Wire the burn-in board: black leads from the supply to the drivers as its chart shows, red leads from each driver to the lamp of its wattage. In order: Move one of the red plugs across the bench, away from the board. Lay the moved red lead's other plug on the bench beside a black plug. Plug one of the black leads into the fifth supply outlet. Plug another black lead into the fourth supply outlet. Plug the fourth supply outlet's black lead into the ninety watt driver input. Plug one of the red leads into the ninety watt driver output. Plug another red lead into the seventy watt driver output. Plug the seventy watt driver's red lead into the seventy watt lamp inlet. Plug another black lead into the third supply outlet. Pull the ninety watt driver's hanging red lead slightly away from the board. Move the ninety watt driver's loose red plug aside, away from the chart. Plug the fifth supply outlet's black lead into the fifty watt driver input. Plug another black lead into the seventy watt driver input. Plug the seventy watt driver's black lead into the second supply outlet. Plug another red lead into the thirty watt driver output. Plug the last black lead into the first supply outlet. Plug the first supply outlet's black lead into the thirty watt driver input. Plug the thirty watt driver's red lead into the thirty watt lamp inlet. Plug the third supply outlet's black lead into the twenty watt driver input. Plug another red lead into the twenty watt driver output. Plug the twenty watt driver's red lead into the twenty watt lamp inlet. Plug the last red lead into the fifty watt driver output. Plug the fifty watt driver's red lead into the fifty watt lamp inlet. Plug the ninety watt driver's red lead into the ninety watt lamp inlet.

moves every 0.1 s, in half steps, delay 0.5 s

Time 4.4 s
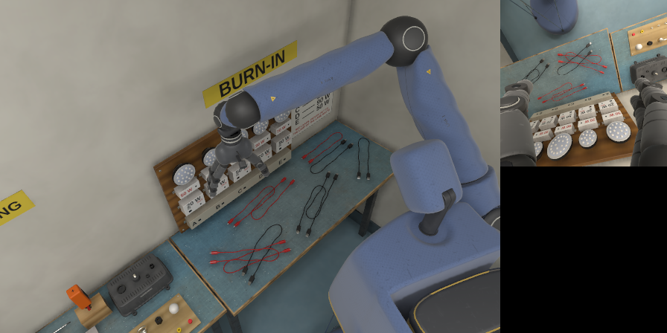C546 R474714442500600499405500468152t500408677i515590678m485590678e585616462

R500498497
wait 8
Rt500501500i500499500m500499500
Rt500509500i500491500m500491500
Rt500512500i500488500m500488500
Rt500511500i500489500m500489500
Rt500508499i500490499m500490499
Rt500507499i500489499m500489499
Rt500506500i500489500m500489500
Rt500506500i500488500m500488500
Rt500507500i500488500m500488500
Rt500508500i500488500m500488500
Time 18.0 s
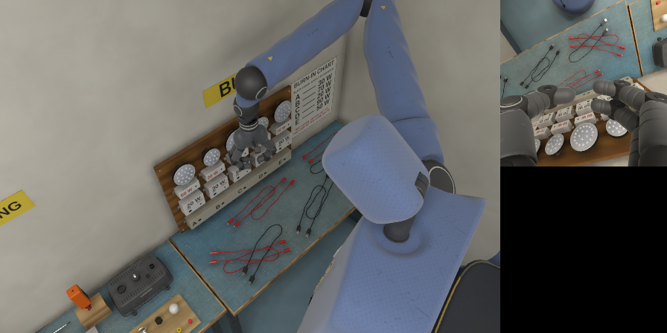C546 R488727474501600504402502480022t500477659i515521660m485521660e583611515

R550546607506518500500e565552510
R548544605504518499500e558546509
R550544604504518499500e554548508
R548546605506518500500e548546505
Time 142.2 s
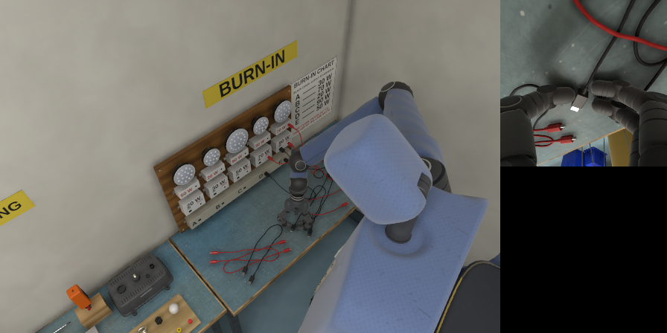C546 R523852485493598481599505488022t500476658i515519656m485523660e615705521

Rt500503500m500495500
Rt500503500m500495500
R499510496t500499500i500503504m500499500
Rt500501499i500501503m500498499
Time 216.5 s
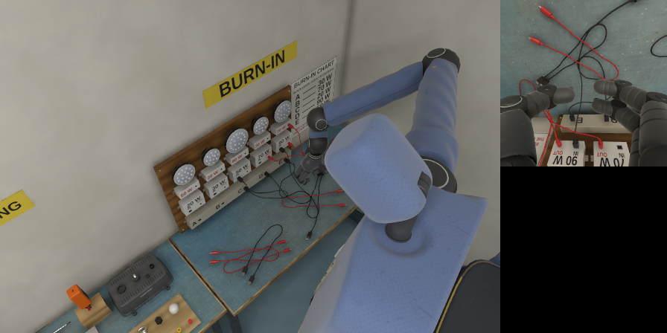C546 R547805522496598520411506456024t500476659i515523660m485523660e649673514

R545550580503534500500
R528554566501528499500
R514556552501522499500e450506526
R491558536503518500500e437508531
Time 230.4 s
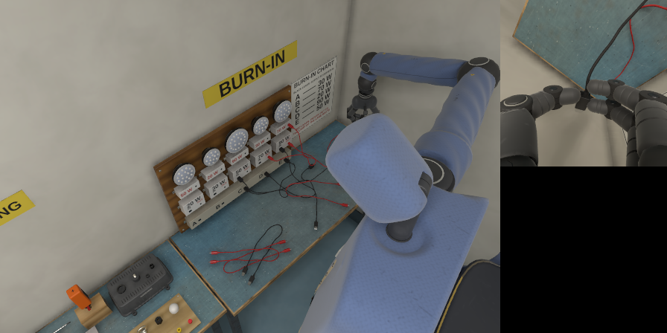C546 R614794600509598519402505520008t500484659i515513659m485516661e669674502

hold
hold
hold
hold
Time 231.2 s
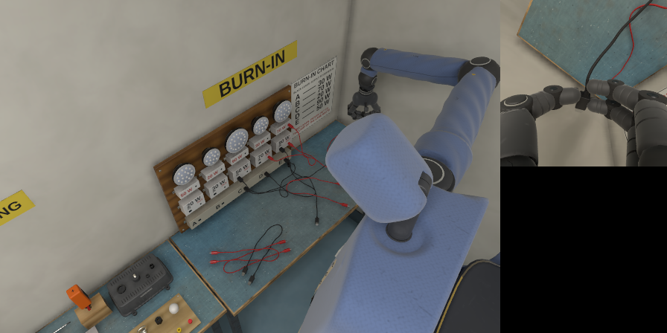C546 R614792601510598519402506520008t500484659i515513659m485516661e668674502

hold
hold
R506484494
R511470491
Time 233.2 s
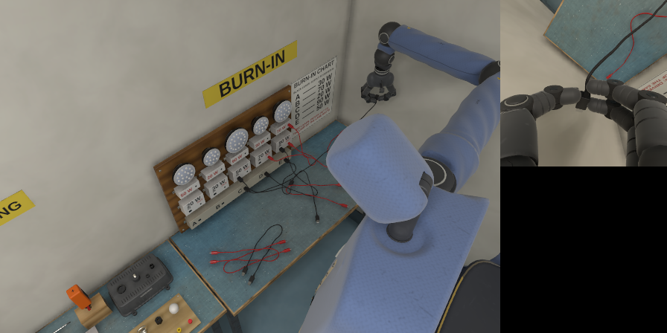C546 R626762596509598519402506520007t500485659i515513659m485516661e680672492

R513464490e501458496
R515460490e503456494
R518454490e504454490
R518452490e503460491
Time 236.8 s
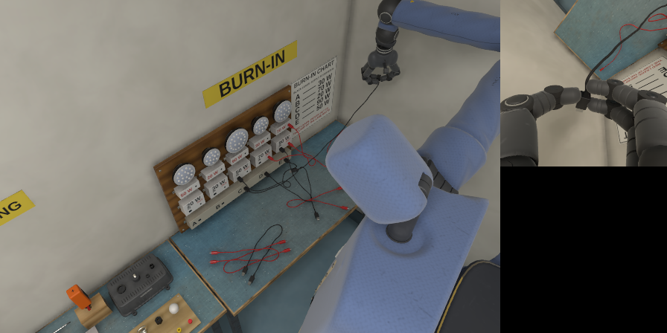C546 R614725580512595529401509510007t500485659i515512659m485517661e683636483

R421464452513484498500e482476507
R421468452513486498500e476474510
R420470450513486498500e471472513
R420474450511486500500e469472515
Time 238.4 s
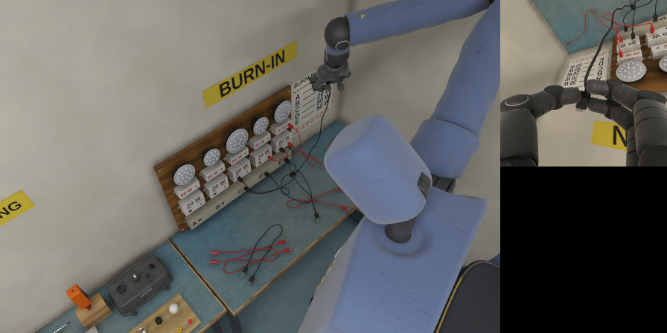C546 R558703548504582558403517482007t500485659i515512659m485517662e653594484

hold
hold
hold
R501496496
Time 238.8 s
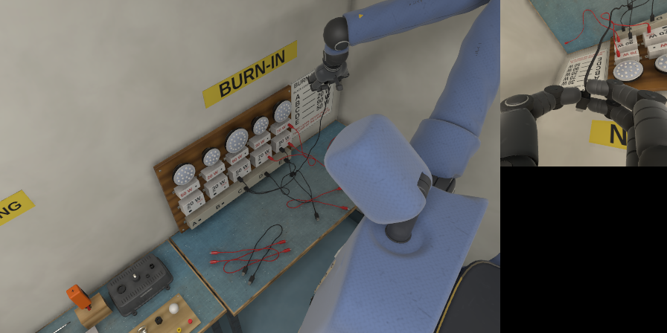C546 R557703549503582557403517481007t500485659i515512659m485517662e652591483

hold
hold
hold
hold
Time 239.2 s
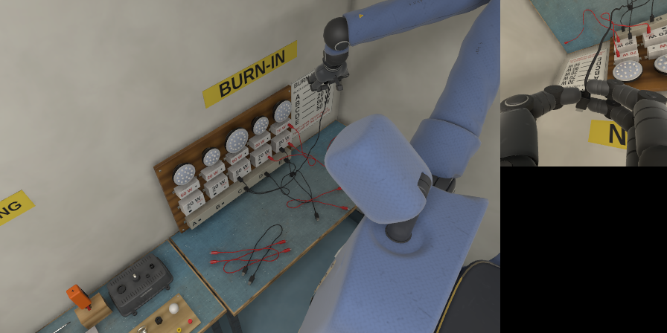C546 R557703548503582557403517481007t500485659i515513659m485517662e652591483

hold
hold
R501496496
hold
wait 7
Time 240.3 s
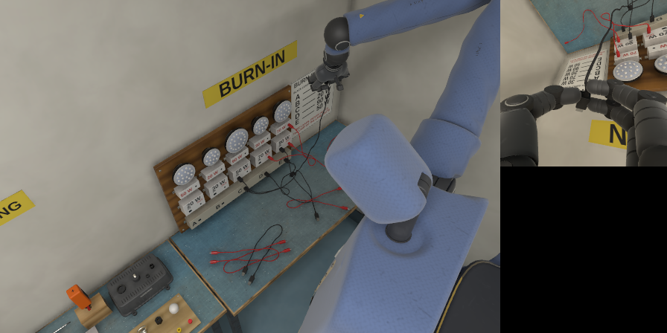C546 R557703548503582557403517481007t500485659i515513659m485517662e653591482

hold
hold
hold
hold
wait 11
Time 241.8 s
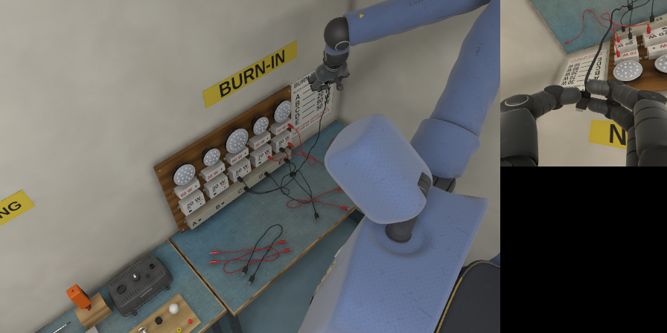C546 R557703548503582557403517481007t500485659i515513659m485517662e653591482

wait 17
R527516507e515496484
R556540520e538512481
R573560526t500512493i500494496m500486493e559546493
R571572524t500513492i500492496m500485493e561566506
R553558517t500515491i500491495m500484492e544552506
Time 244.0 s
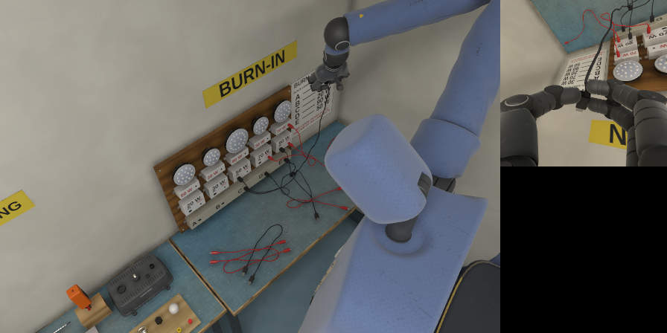C546 R557703548503582557403517481007t500485659i515513659m485517662e653591482

R531522508m500483492
R523434502
R530354501t500512492i500494496m500486493
R531332499m500485493
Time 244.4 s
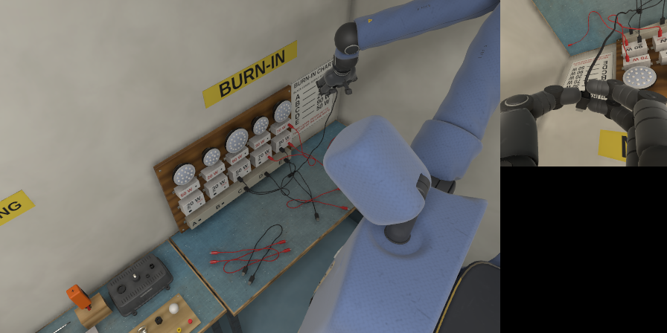C546 R572717554503582557403517481007t500485659i515512659m485517662e662597480

R521392495t500514491i500492495m500484492
R504482499t500515491i500491495m500483492
R484576502e484530548
R480588503t500514491m500484492
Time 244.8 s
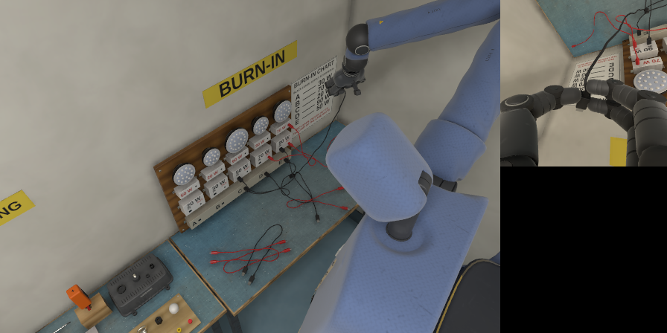C546 R577701556503582558403517481007t500485659i515512659m485517662e668593471

R497488503t500512493i500495497m500486493
R508426497t500513492i500494497m500485493
R500496483t500514491i500492496m500484492
R491558480
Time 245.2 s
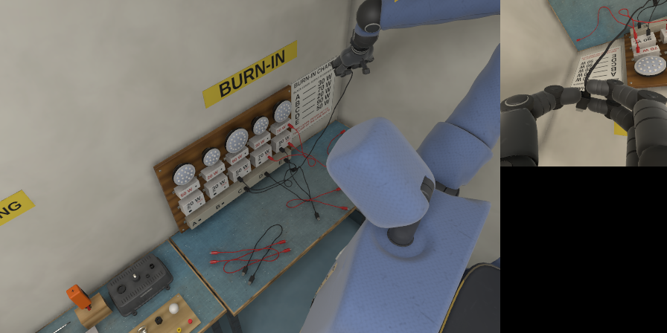C546 R578702555503582557403517481006t500485659i515511659m485517662e669591468

R503494500e501504501
R516410512t500515490i500492495m500483491e518468450
R514416500
Rt500514491m500484492
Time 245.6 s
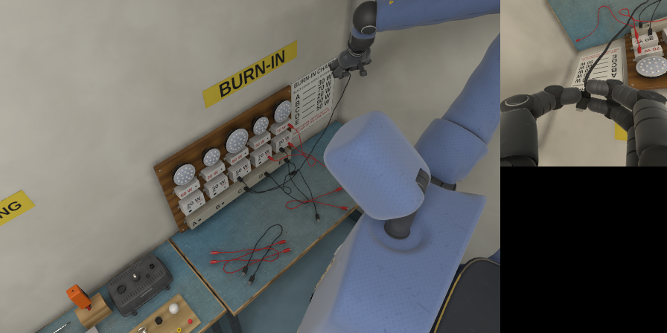C546 R577697556503582558403517481007t500485659i515512659m485517662e669590467

Rt500513492i500493496m500485493
Rt500511493i500495497m500486493
hold
Rm500486494
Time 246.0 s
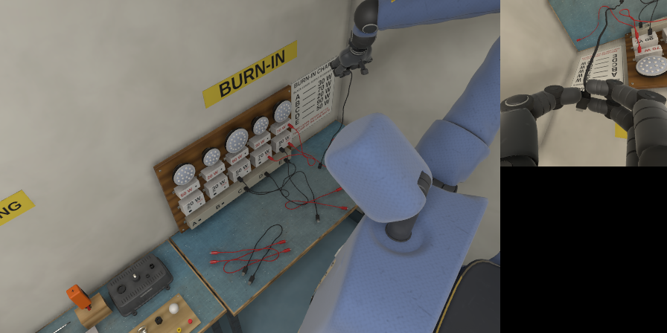C546 R579691557503582557403517481007t500485659i515512659m485517662e670587463

hold
hold
hold
hold
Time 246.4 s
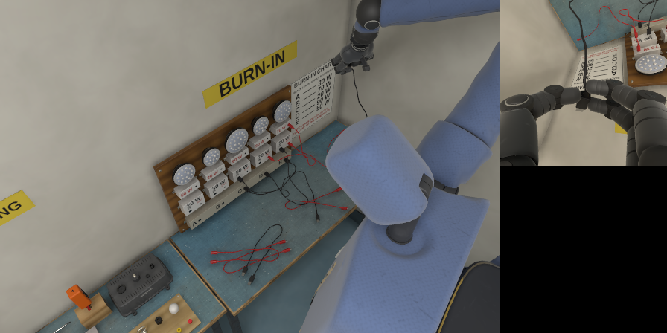C546 R579691557503582557403517481007t500485659i515512659m485517662e670587464

hold
hold
hold
hold
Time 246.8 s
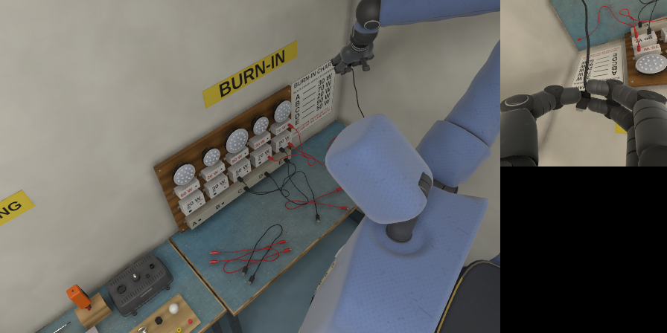C546 R579691556503582557403517481007t500485659i515512659m485517662e670587463

R501496496
hold
hold
hold
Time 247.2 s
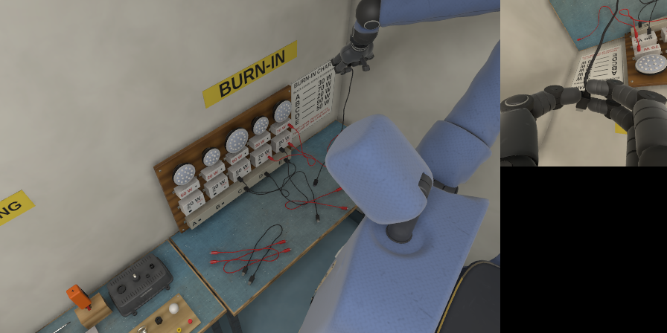C546 R579691556503582557403517481007t500485659i515512659m485517662e670587463

hold
hold
hold
hold
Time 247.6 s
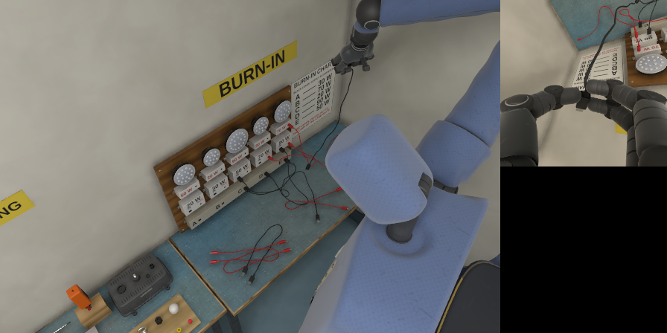C546 R579691556503582557403517481007t500485659i515512659m485517662e670587463

hold
hold
hold
hold
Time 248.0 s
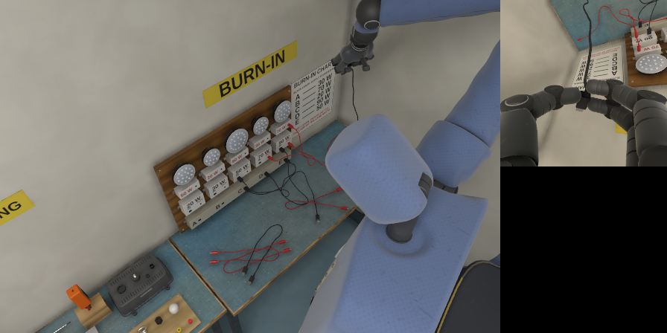C546 R579691556503582557403517481007t500485659i515512659m485517662e670587463

hold
hold
hold
hold
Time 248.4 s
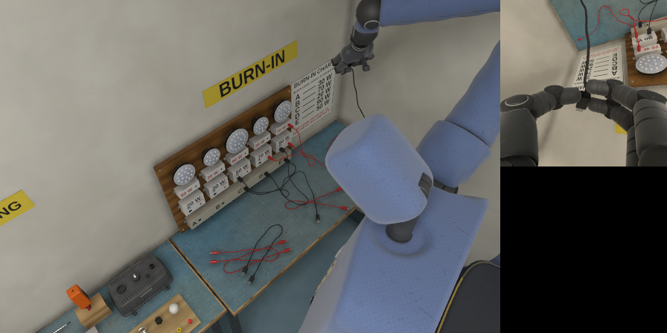C546 R579691556503582557403517481007t500485659i515512659m485517662e670587463

hold
hold
hold
hold
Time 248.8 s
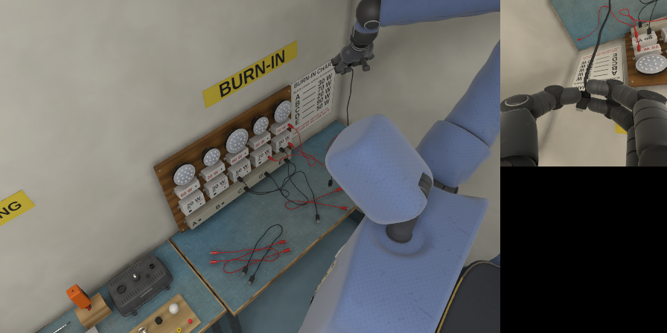C546 R579691556503582557403517481007t500485659i515512659m485517662e670587463

hold
hold
hold
hold
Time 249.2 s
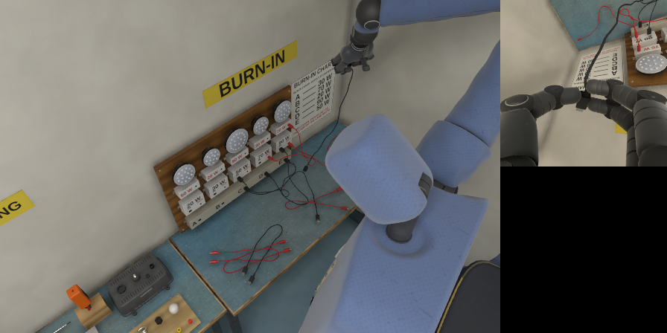C546 R579691556503582557403517481007t500485659i515512659m485517662e670587463

hold
hold
hold
hold
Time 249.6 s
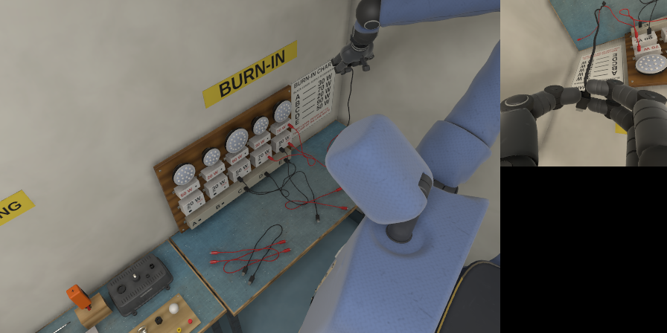C546 R579691556503582557403517481007t500485659i515512659m485517662e670587463

hold
hold
hold
hold
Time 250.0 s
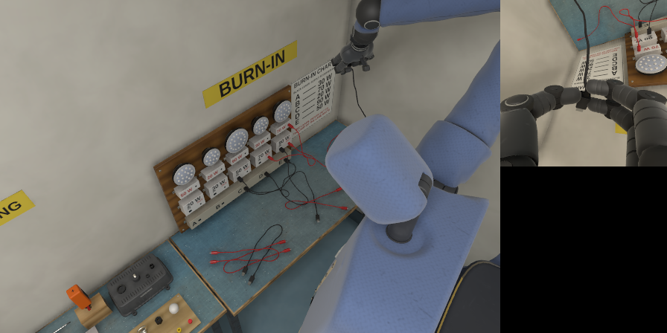C546 R579691556503582557403517481007t500485659i515512659m485517662e670587463

hold
hold
hold
hold
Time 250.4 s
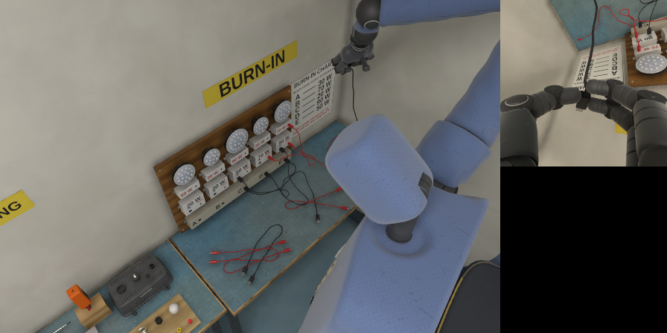C546 R579691556503582557403517481007t500485659i515512659m485517662e670587463

R506498500
R516502504
R528508511
R541514518
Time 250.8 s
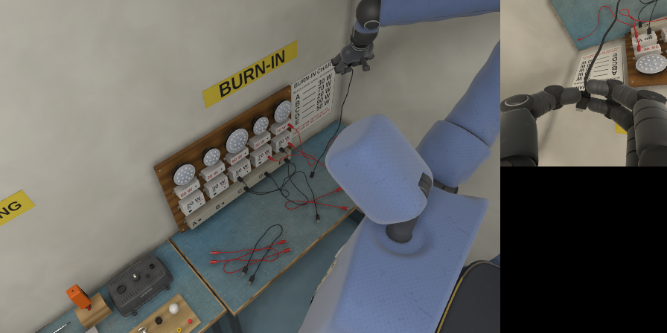C546 R579691556503582557403517481007t500485659i515512659m485517662e670587463

R557520524
R564526529
R560532524500498500500
R546536516499496499500
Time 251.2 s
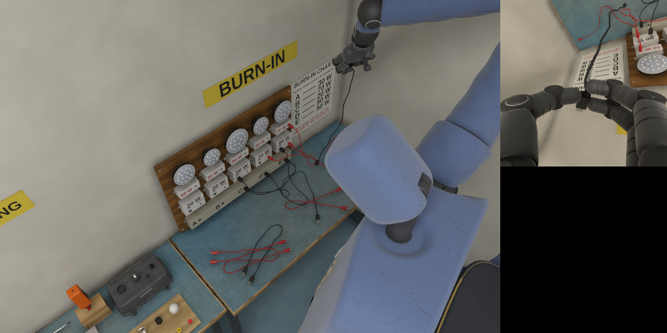C546 R583692559503582557403517481007t500485659i515512659m485517662e672589463

R523544500499496499500t500512493m500486493
R498550487499496499500t500511493
R474558472497494500500
R454562461497492500500
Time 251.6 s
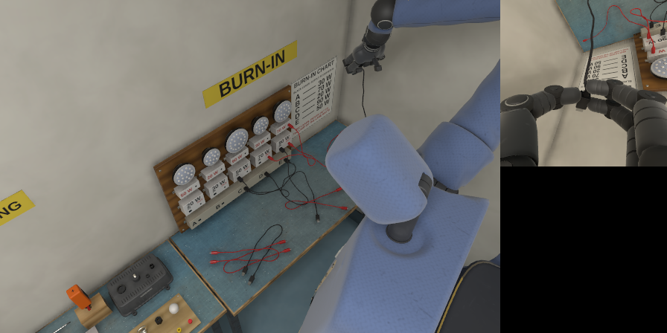C546 R595699565502582557403516480007t500485659i515512659m485517662e680595460

R441566452497490500500
R435566446494488500500
R431568445493486499500
R433566446493484499500t500512493e478544554
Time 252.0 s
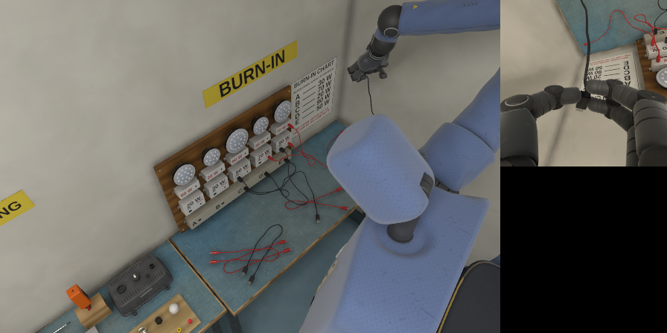C546 R594711562500583555404516476007t500485659i515512659m485517662e682600463

R431570445493484499500t500511493e478550557
R433568446494484500500t500512493e478556557
R431570445492484500500t500511493
R433568449492484500500
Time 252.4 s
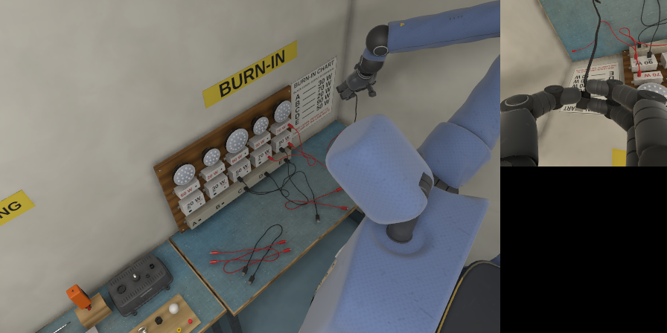C546 R580725552496585552407516467007t500485659i515512659m485517662e678608473

R434570450493484499500
R434572453494484497500
R443564461494486497500
R450554468496488499500
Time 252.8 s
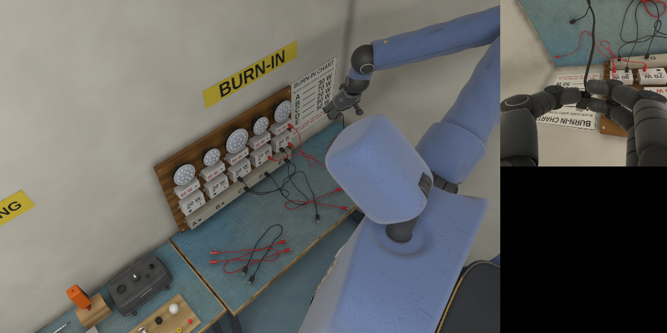C546 R568739543492587548411515457007t500485659i515512659m485517662e672619486

R456546471496490499500e485612533
R466536475496492499500e493606521
R477524483499494499500
R483514489
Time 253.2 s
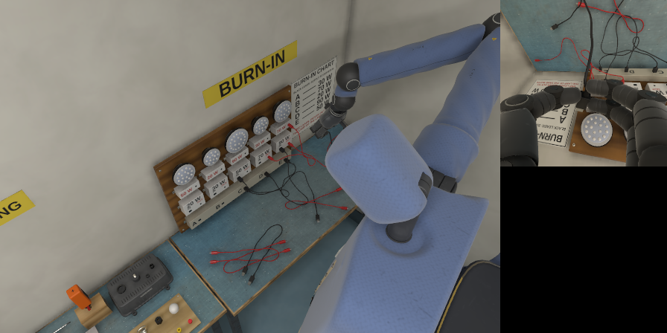C546 R555754534488590542416514447007t500485659i515512659m485517662e667641499

R484516488499498499500e499602504
R481516488499496499500t500513492i500494496m500485493e492578503
R477514489t500512493m500486493e487544507
R479518488499496499500i500494497e486524506
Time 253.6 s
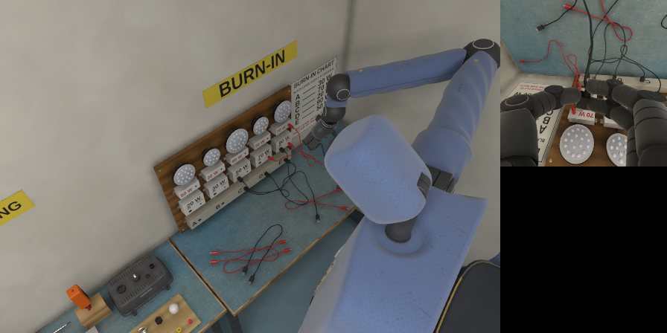C546 R548762530486591539420513442007t500485659i515512659m485517662e665665504

R481516490t500511493i500495497e489506506
R480520486499496499500e489512506
R474528483499494499500e482522507
R469540481497492497500e476530510
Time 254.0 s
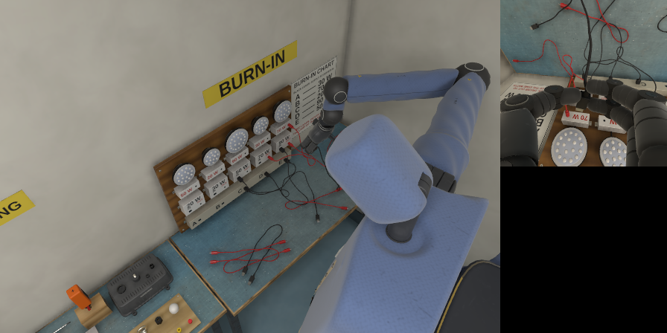C546 R545766528485592538421512439007t500485659i515512659m485517662e663683505

R461546479497492497500e473532513
R453556480497490497500e468538513
R442570477496488499500e458538515
R433580480494486497500e448534519
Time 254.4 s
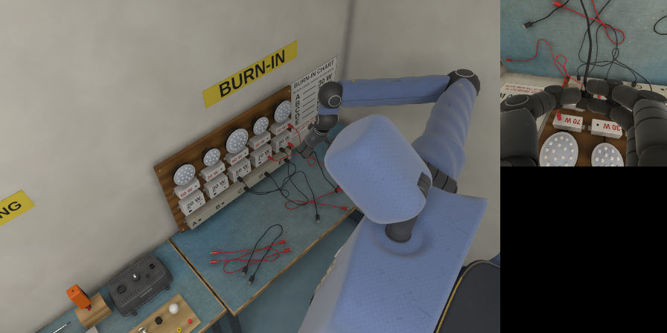C546 R540772526485592536424512436007t500485659i515512659m485517662e658689507

R429580490494486497500t500513492i500493496m500485492e442532519
R427574504497488497500t500514491i500492496m500484492e438524521
R424572515497488497500t500515490i500491495m500483491e438530518
R426560534497490500500e444536509
